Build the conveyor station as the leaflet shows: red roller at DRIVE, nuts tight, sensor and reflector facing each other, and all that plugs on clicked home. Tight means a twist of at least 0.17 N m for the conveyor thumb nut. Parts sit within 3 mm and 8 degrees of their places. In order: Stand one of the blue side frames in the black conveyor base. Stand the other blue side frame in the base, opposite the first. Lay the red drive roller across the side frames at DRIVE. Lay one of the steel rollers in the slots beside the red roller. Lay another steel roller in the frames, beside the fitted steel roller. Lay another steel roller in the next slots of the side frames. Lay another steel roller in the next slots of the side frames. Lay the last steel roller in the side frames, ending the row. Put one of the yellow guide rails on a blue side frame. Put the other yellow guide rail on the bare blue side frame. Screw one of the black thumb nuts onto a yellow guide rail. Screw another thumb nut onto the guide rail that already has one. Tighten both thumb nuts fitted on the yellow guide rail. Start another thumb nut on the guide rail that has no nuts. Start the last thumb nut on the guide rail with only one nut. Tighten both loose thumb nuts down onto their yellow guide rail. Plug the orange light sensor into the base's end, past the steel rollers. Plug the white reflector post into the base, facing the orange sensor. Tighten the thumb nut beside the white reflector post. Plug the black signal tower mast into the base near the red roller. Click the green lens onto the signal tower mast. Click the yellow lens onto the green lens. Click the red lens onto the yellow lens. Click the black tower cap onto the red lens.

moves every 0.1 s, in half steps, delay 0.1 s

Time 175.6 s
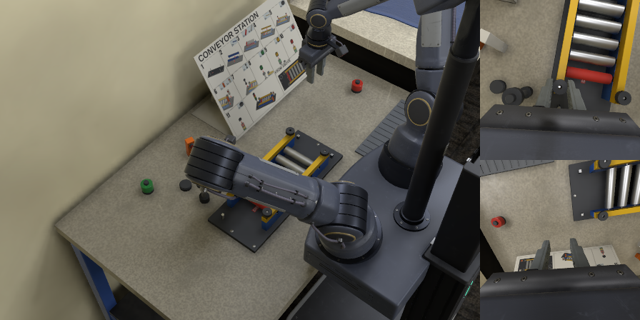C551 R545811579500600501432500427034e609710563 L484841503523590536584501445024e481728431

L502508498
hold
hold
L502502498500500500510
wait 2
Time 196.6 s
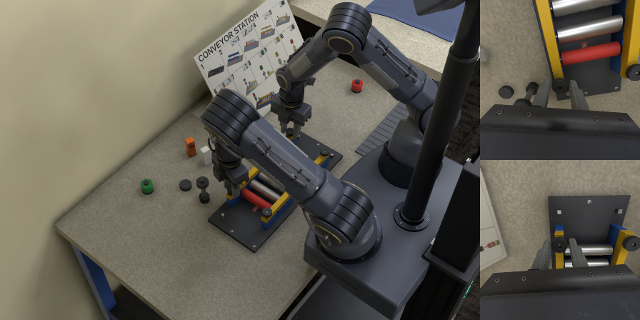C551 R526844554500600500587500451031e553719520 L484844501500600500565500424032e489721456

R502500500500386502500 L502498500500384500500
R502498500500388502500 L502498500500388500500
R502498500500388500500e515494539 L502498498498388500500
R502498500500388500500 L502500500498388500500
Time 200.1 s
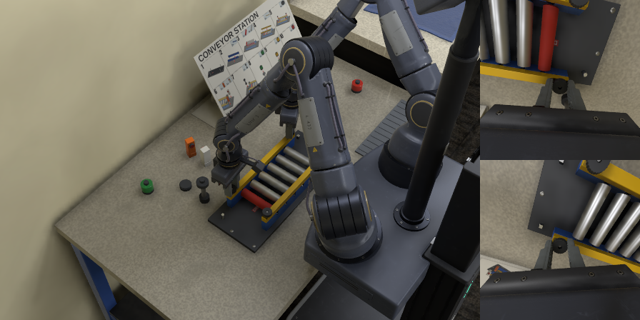C551 R526844554500600500478500402025e577728572 L484844502500600500445500417024e529722497

R502500496500594500500 L502500498500592500500
R502500496500612500500 L502500498500612500500e459480461
R502500496500614500500 L502500498500614500500
R502500496500616500500 L502500498500616500500
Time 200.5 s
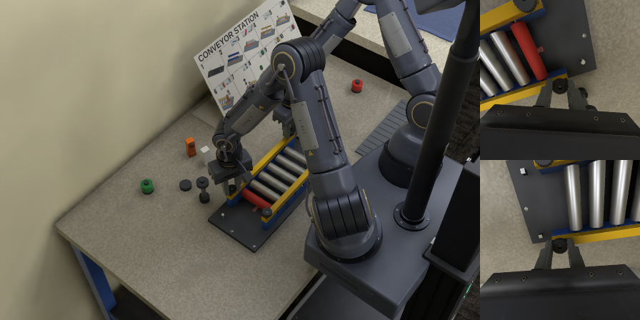C551 R526844554500600500424500435024e575725568 L484844502500600500406500465024e524719492

R502500496500614500500 L502500498500614500500
R502500496500614500500 L502500498500614500500
R502500496500616500500e476484458 L502500498500616500500
R502500496498616500500 L502500498500616498500
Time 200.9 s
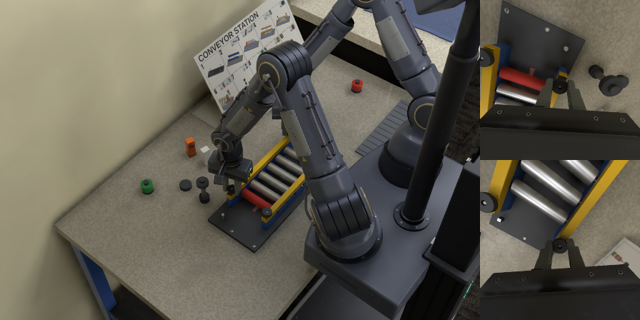C551 R526844554500600500401500511024e571721561 L483844502500600500411500546024e517716485

R502500496498616500500 L502500498500614498500
R502500496500616500500 L502500498500614498500
R502500496500614500500 L502500498500612498500
R502500496498612500500 L502500498500612498500
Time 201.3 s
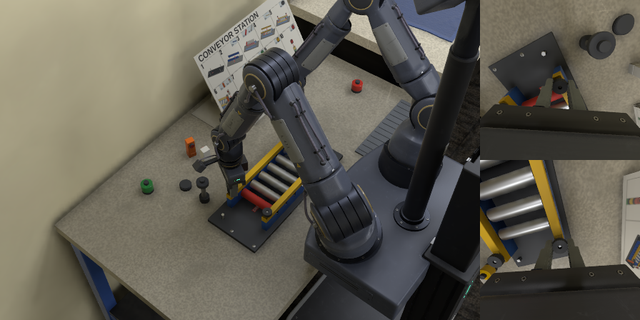C551 R526844554500600500443500582024e567718552 L483844502499600500475500597024e510715478

R502500496498614500500 L502500498500614498500
R502500496500616500500 L502500498500616500500
R502500496500616500500 L502500498500614500500
R502500496498614500500 L502500498500612500500
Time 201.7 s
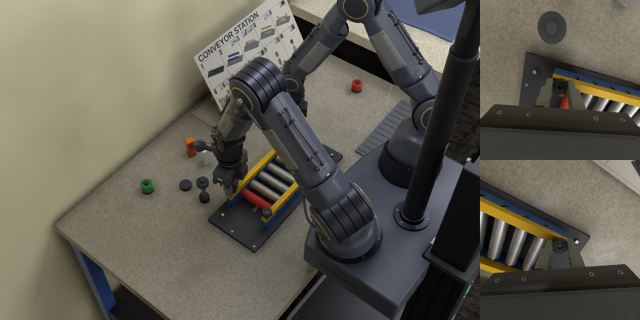C551 R526844554500600500523500597024e563716544 L483844502500600500556500583024e503715471

R502500496498612500500e476502454 L502500498500612500500
R502500496498614500500 L502500498500614500500
R502500496498616500500 L502500498500616500500
R502500496498614500500 L502500498500612500500
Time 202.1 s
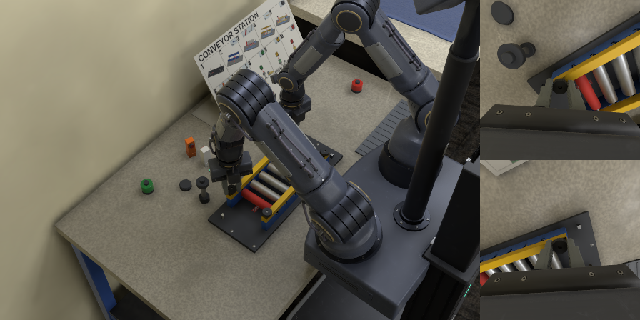C551 R526844554500600501587500549024e559716534 L484844502500600500599500515024e497717465

R502500496498614500500 L502500498500612500500
R502500496498614500500 L502500498500614500500
R502500496498612500500 L502500498500614500500
R502500496498614500500 L502500498500614500500
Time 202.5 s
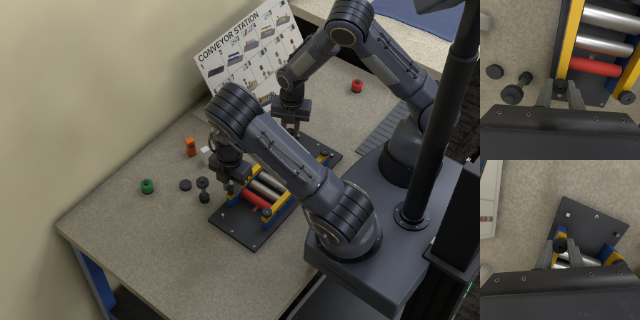C551 R526844554500600500595500467024e555718524 L484844502500600500577500437024e491720458

R502500496500612500500 L502500498500612500500
R502500496500612500500 L500500498500612500500
R502500496500612500490 L500500498500612500500
R502500496500612500500 L500500498500612500500
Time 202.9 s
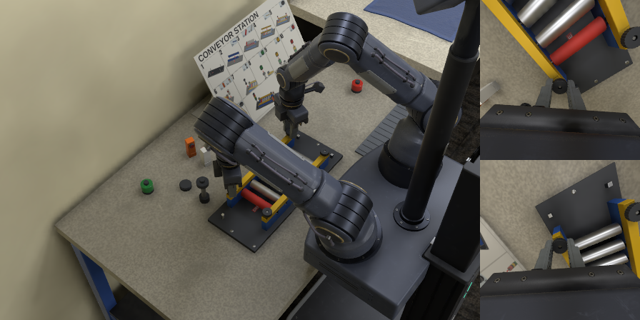C551 R526844554500600500540500408024e550722514 L484844502500600500505500400024e485724453

R502500496500612500500 L500500498500612500500
R502500496500612500500 L500500498500612500500
R502500496500604500500 L500500498500604500500
R502500496500566500500 L500500498500566500500
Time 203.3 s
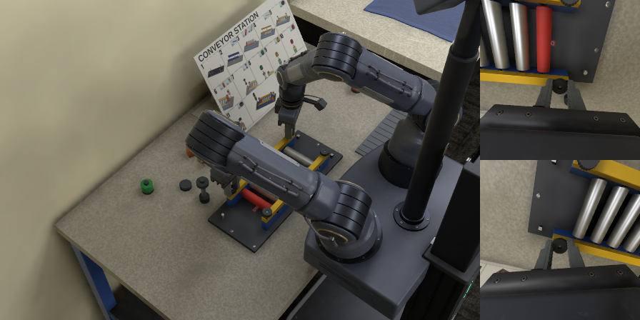C551 R526844554500600500459500409024e547727505 L484844502500600500430500429024e481728448

R502500496500524500500 L500500498500524500500
hold
hold
R502500496500498500510 L500500498500498502510
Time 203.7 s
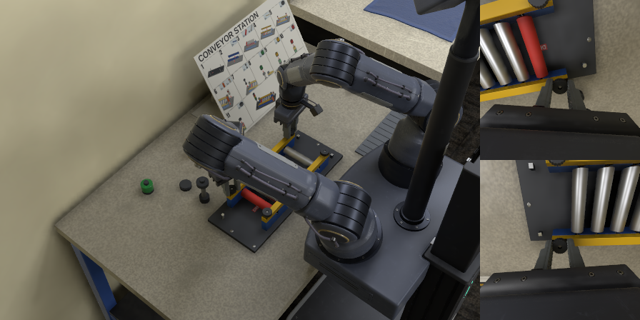C551 R526844554500600500441500419024e545729502 L484844502500600500417500444024e479730447

R502500496500498500507 L500500498500498502507
hold
hold
hold
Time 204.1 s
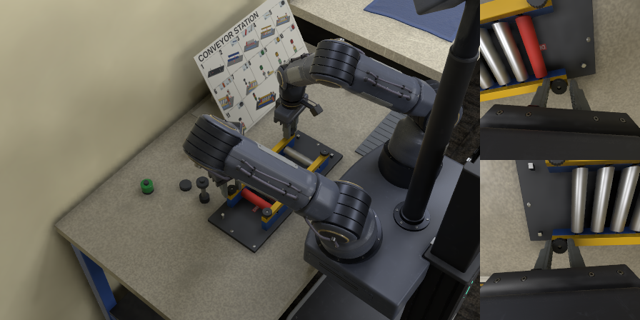C551 R526844554500600500442500419032e545729502 L483844501500600500417500444033e480730447

L504498500500500500500
R502500500500492500500 L504498500500492500500
R502500500500456500500e503494512 L502498500500456500500
R502500500500418500500 L502498502500418500500
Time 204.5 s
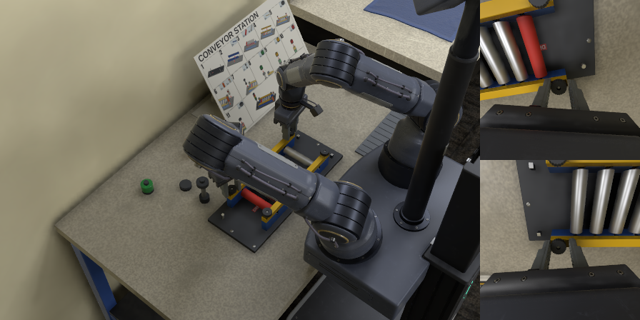C551 R526844554500600500446500416031e545729502 L483844501500600500420500440031e480729447

R502498500500396502500 L502498502500396500500
R502498500500392502500 L502498500500392500500
R502498500500392500500 L502498500500392500500
R502498500500394500500 L504498500500394500500
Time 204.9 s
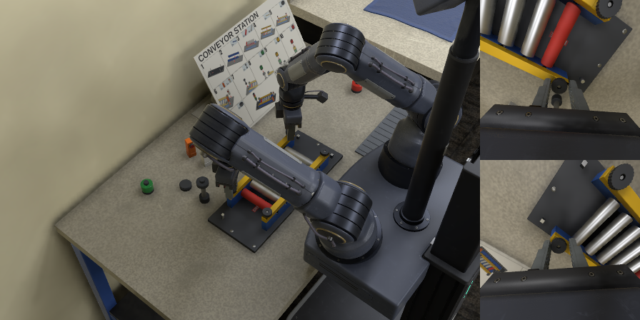C551 R526844554500600500517500402031e548724509 L483844501500600500482500402031e483726450

R502500500500392500500 L502498500500392500500
R504500500500392500500 L502498500500390500500
R502498500500392500500 L502498500498392500500
R502498500500392500500 L504498500498392500500
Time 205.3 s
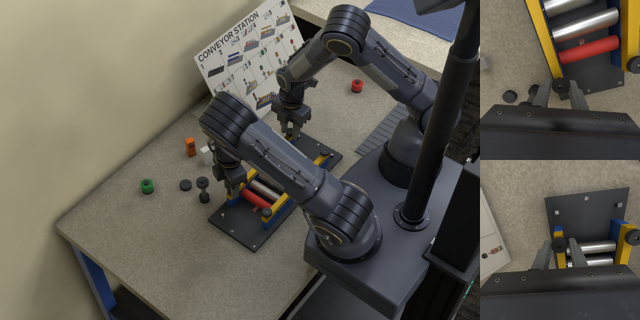C551 R526844554500600500582500443031e552720519 L483844501500600500558500418031e488722455

R502498500500394500500 L502498500500394500500
R502498500500396500500 L502500498500396500500
R502498500500394500500 L502500500500394500500
R502500500500394500500 L502498500500392500500
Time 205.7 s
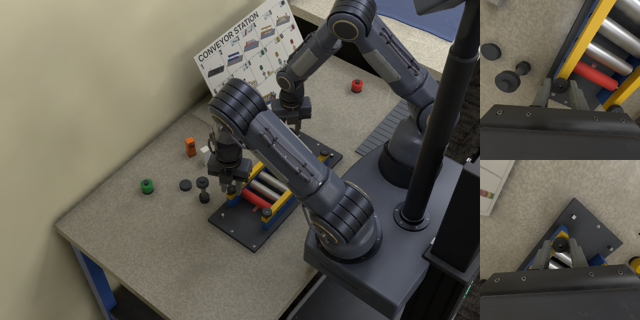C551 R526844554500600500598500518031e556717528 L483844501500600500599500483031e493719460

R502500500500396500500 L502498500500394502500
R502498500500394500500e515498537 L502498498498396500500
R502498500500394500500 L504498500500396500500
R502498498500394500500 L502500500500392500500
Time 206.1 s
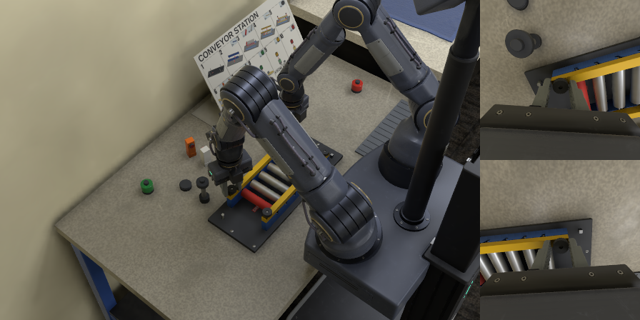C551 R526844554500600500556500583031e560716537 L483844501500600500582500557031e498717467

R502498500500396500500 L502500500500394500500
R504500500500394500500 L502498500500394500500
R502500500500392500500 L502498500500392500500
R502498498500394500500 L502498498500394500500e522500524
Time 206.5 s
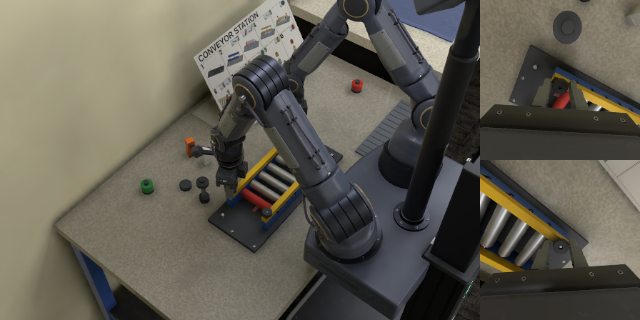C551 R526844554500600500482500598031e564717545 L484844502500600500518500598031e504715473

R500498498500392500500 L502498498500392500500
R502498498500392500500 L502498498500392500500
R502500500500394500500 L502500500500394500500
R502500500500394500500 L502500500500394500500
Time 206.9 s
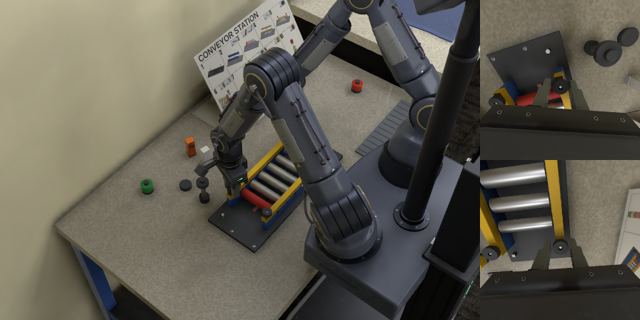C551 R526844554500600500418500557031e568719554 L484844501500600500443500582031e510715478

R502498500500392502500 L502498500500392500500
R502498500500392502500e515512531 L502498500500394500500
R502498498500392500500 L502498500500394500500
R500500498500394500500 L500500498500394500500
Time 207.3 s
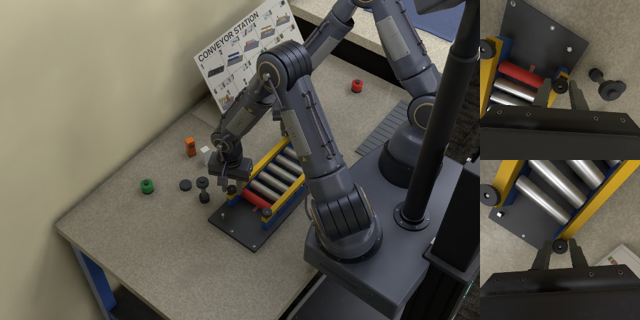C551 R526844554500600500402500481031e571721561 L484844502500600500401500517031e517716485

R502500500500396500500 L500500498500394500500
R502500500500402500500 L502500500498402500500
R502498498500436500500 L502498498498436500500
R502498498500474500500 L500498498500476502500
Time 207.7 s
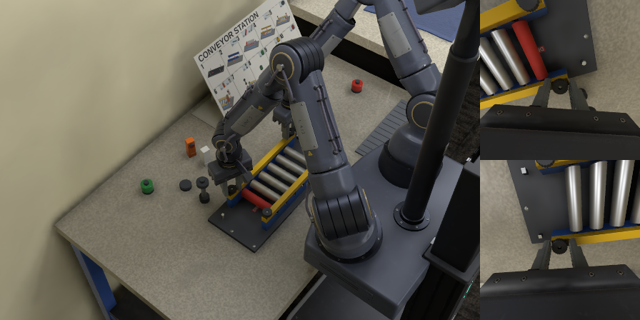C551 R526844554500600500438500421031e574725568 L484844502501600500415500447031e524719492

hold
R500500498500500502485 L502500498500500500485
hold
hold
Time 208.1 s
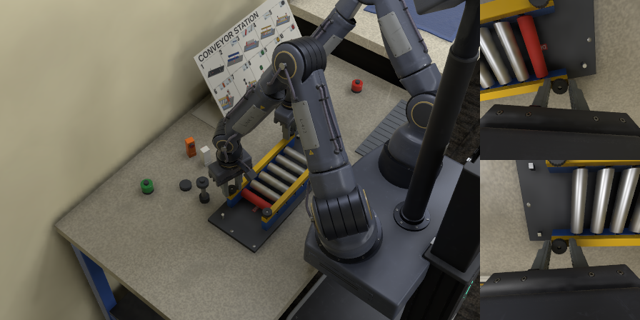C551 R526844554499600500443500418031e575725569 L484844501500600500418500443031e525719493

hold
R502498498
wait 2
L502498500500502500490
hold
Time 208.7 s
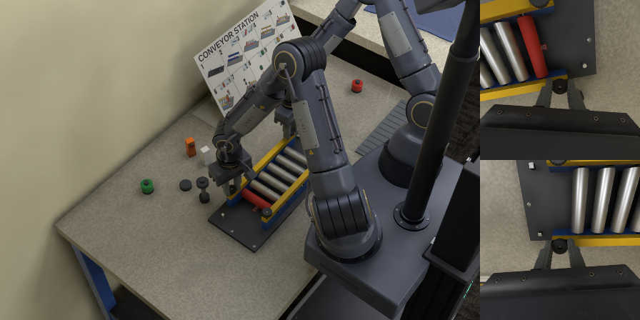C551 R526844554500600500442500418026e575725569 L484844501500600500418500443024e525719493

hold
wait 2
R500498496500546500500 L502498498500546500500
R500498496500594500500 L502498498500592500500
R500498496500614500500 L502498498500614500500
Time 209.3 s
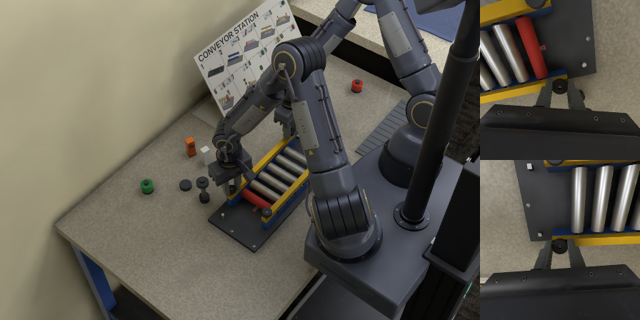C551 R526844554500600500433500426026e574725568 L484844501500600500411500454024e524719492

R502498496500616500500 L502498498500616500500
R502498496500616500500 L502498498500614500500
R502498496498614500500 L502498498500614500500
R502498496498614500500 L502498498502612500500
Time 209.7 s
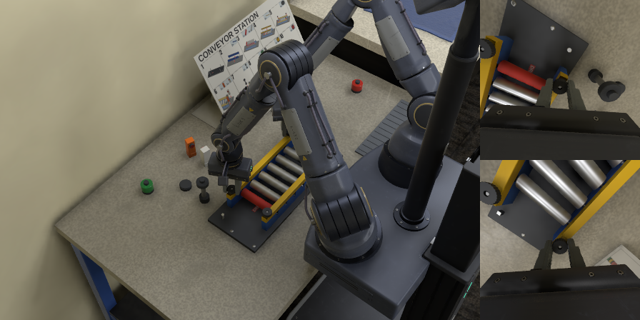C551 R526844554500600500400500500026e571721560 L483844501500600500406500535024e517716485

R502498496500614500500 L502498498500612500500
R502498496500614500500e478488456 L502498498500612500500e461500461
R502498496500614500500 L502498498500614498500
R502498496500616500500 L502498498500616498500
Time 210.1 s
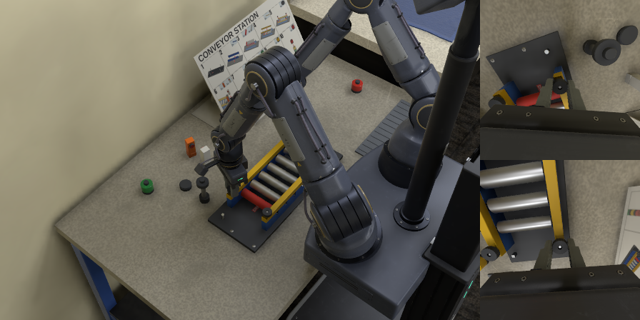C551 R526844554500600500432500573026e567718552 L483844502499600500462500592024e509715478

R502498496500614500500 L502498498500614498500
R502498496498614500500 L502498498500612498500
R502498496498614500500 L502498498500610498500
R502498496498614500500 L502498498500612498500
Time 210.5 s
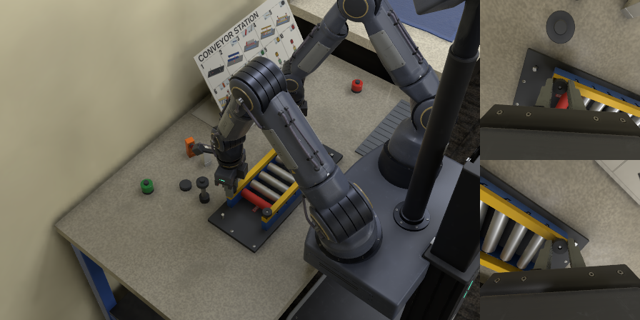C551 R526844554500600500510500600026e563717544 L483844502500600500545500589024e502716471

R502498496498614500500 L502498498500614500500
R502498496498616500500 L502498498500614500500
R502498496498612500500 L502498498500612500500
R502498496498614500500 L502498496500614500500
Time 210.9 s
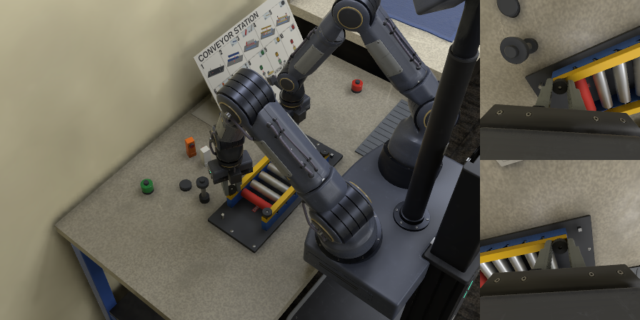C551 R526844554500600500580500559026e559717535 L484844502500600500596500528024e496718464

R502498496498616500500e476510448 L502498496500614500500
R502498496500614500500 L502498496500612500500
R502498496500612500500 L502498496500612500500
R502498496500614500500 L502498498498614500500
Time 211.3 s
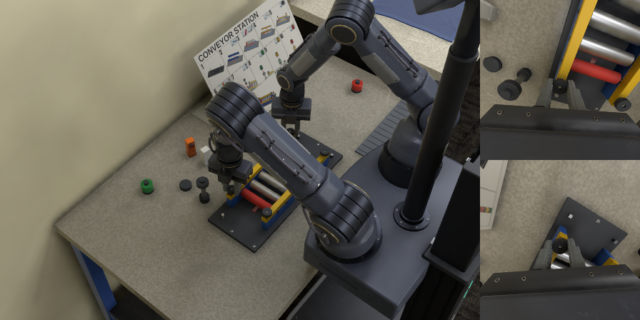C551 R526844554500600500598500480026e555718524 L484844502500600500585500448024e490720458

R502498496500616500500 L500498498498616500500
R502498496500614500500 L500498498500614500500
R502500496500610500500 L500498498500610500500
R500498496498592500500 L500498498500592500500
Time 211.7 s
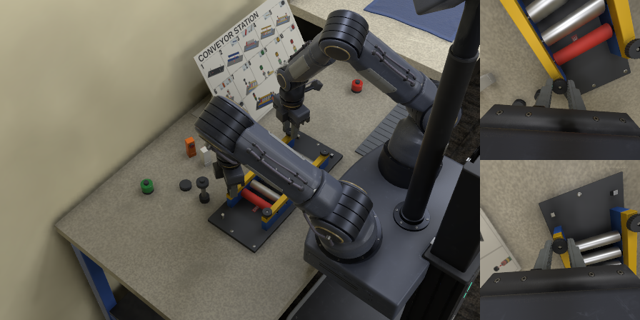C551 R526844554500600500552500414026e550722514 L484844502500600500519500402024e485724453

R500498496498570500500 L500498498500572500500
R500498496500562500500 L500498498500562500500
R500498496500560500500 L500498498500560500500
R500498496500558500500 L500498498500562500500
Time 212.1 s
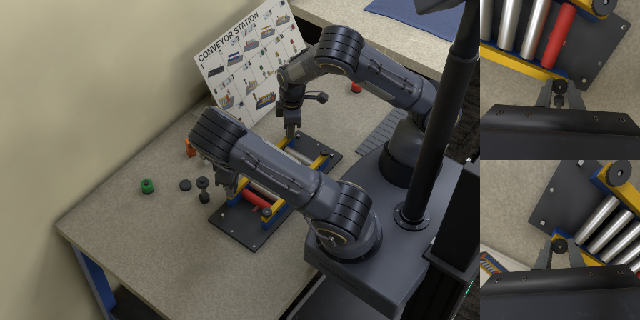C551 R526844554500600500496500400026e548726508 L484844502500600500462500407024e482727449

R500498496500554500500 L500498498500558500500
R500498496500534500500 L502498498500536500500
hold
hold
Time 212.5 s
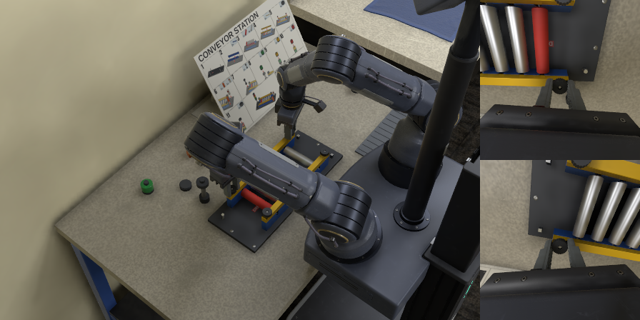C551 R526844554500600500460500408026e546728504 L484844502500600500432500427024e480729447

R500498496500520500500
R500498496500536500500
R500498496498528500500
hold
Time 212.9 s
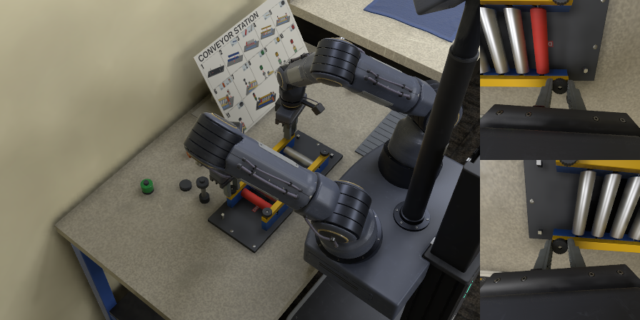C551 R526844554500600500448500415026e545729502 L484844502500600500431501428024e480729447

hold
R500498496500518500500
R500498496500536500500
R500498496500528500500
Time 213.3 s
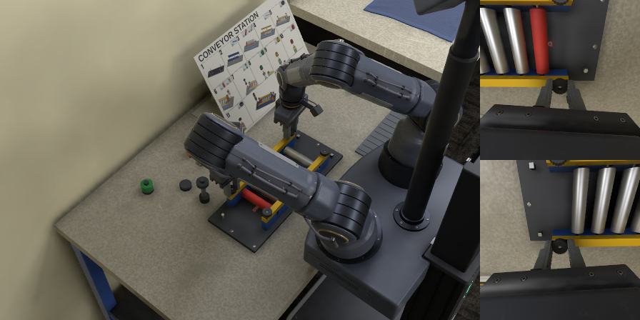C551 R526844554500600500439500420026e545730501 L484844502500600500431500428024e480729447

hold
hold
R500498496500500500510
R500498496500500500506
hold
